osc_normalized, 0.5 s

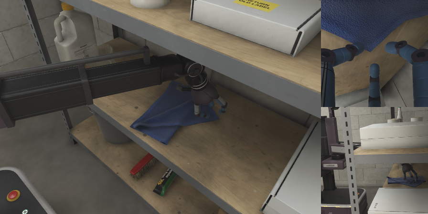R 843 -406 566, 41 -21 -89, 86 -23 45, 40, tips 0 -28 147, 24 14 147, -24 14 147. Camera 223 -709 1176, 55 50 -67, 67 -74 1

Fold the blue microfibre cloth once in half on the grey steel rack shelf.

[0.029, -0.017, -0.137, 0.236, 0.442, -0.010, 0.45, 0.000, 0.000, 0.000, 0.000, 0.000, 0.000, 0.000, 0.000, 0.000]
